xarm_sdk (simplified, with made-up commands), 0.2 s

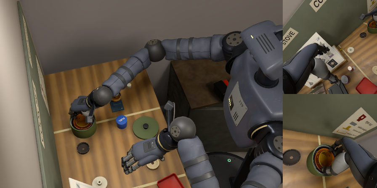R 698 -162 75, 1 -2 -100, 91 -41 1, 40, tips 15 8 124, 15 80 125, 6 45 63, -10 42 56, -22 42 51. L 480 185 329, 0 0 -100, -100 0 0, 96, tips 15 12 123, 21 -106 124, 4 -106 125, -13 -107 122, -28 -104 102. Base. Camera 561 717 1425, -8 -58 -81, -99 12 1
right.set_servo_cartesian([698.3, -162.5, 75.1, 179.3, 0.7, 65.7])
right.set_gripper_position(355)
right.move_thumb(14.7, 7.6, 124.3)
right.move_index(15.1, 80.0, 125.4)
right.move_middle(6.2, 45.3, 62.7)
right.move_ring(-9.8, 42.5, 55.8)
right.move_little(-22.1, 42.0, 50.9)
left.set_servo_cartesian([480.3, 184.9, 328.9, 180.0, 0.0, -90.0])
left.set_gripper_position(850)
left.move_thumb(15.1, 12.0, 123.1)
left.move_index(21.1, -105.7, 124.2)
left.move_middle(4.0, -106.2, 125.3)
left.move_ring(-12.5, -106.9, 121.5)
left.move_little(-28.1, -104.4, 102.2)
base.move(0.0, 0.0, 0.0)

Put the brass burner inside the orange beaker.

right.set_servo_cartesian([698.2, -162.6, 75.3, 179.3, 0.7, 65.7])
right.set_gripper_position(409)
right.move_thumb(14.7, 3.6, 124.3)
right.move_index(15.1, 88.0, 125.4)
right.move_middle(6.2, 44.3, 65.7)
right.move_ring(-9.8, 41.5, 57.8)
right.move_little(-21.7, 41.6, 51.2)
left.set_servo_cartesian([480.2, 184.8, 328.9, 180.0, 0.0, -90.0])
